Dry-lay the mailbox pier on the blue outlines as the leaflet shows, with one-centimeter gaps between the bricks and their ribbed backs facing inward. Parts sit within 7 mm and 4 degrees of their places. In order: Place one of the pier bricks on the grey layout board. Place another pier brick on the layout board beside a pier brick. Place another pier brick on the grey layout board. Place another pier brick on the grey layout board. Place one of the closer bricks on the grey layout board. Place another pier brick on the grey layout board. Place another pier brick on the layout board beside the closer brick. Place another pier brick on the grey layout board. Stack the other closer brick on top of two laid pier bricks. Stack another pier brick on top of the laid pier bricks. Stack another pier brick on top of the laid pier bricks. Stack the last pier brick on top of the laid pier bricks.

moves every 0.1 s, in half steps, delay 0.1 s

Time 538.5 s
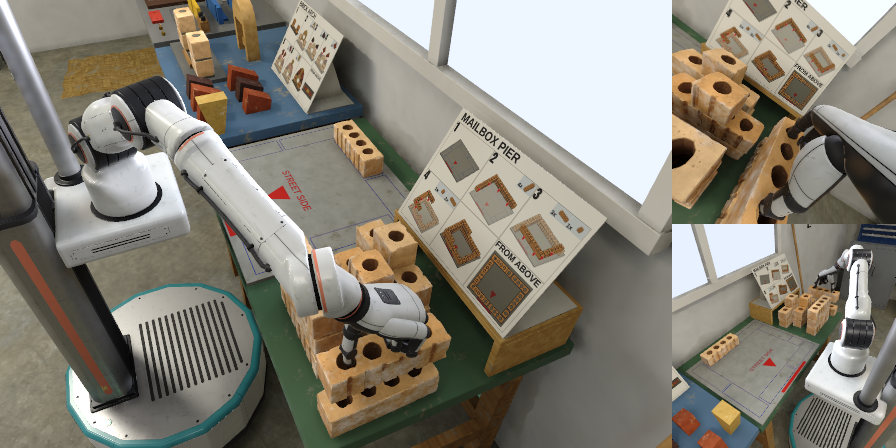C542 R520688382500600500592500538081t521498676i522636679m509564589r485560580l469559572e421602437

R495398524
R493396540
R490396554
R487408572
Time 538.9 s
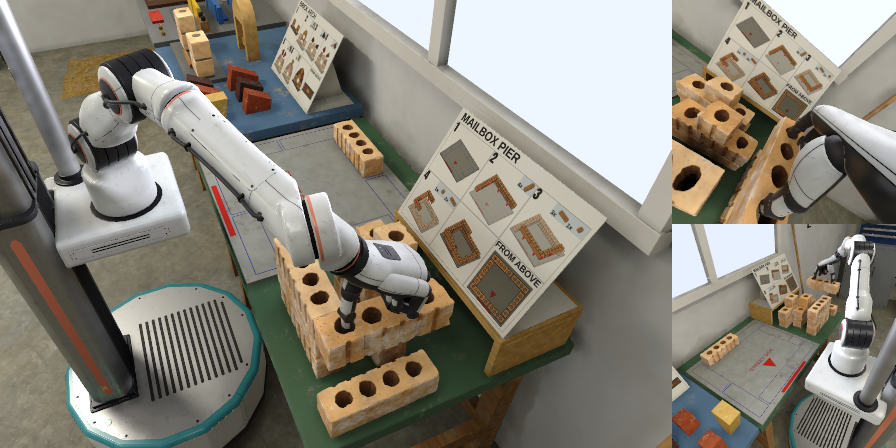C542 R519668390500600499592500538081t521498676i521636679m509564589r485560580l469559572e416591444

R483422584
R480444597
R481462607
R481482610
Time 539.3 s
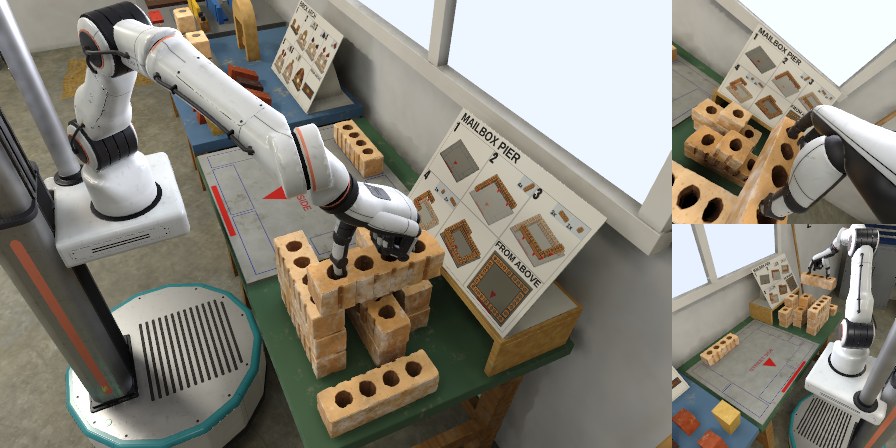C542 R516658410500600499593500538081t521498676i521636678m509564589r485560580l469559572e408577459

R481494607
R479500606
R479502606
R479502606
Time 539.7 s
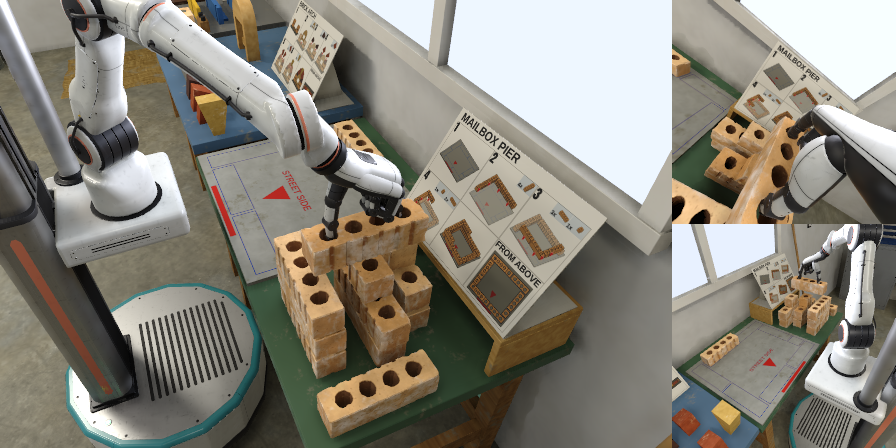C542 R512660434500600499592500538081t521498676i522636679m509564589r485560580l469559572e399569471

R479502609
R479502609
R479502606
R479504606
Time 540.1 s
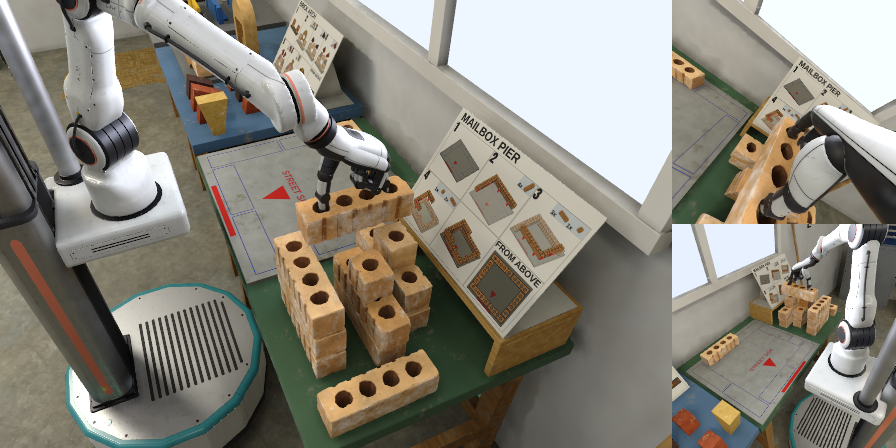C542 R508664457500600499592500538081t521498676i522636679m509564589r485560580l469559572e391565481

R481504607
R479504609
R479502609
R478502608
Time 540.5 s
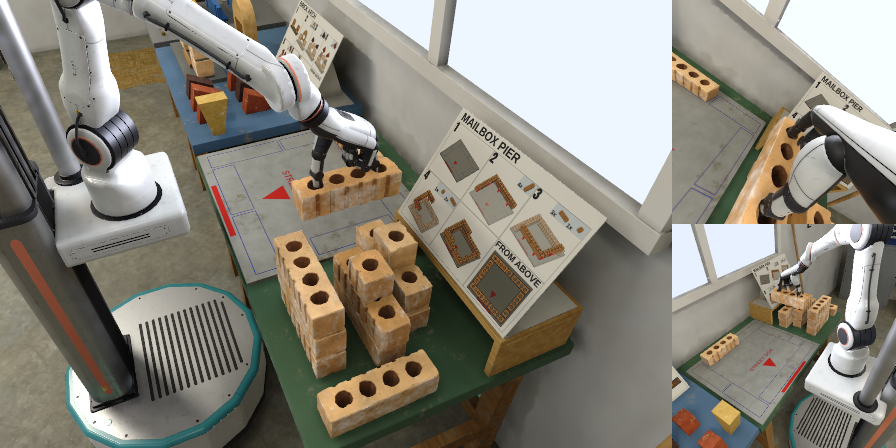C542 R505667481500600499592500538081t521498676i522636679m509564589r485560580l469559572e384562487

R480502605
R481504603
R480504605
R479504606
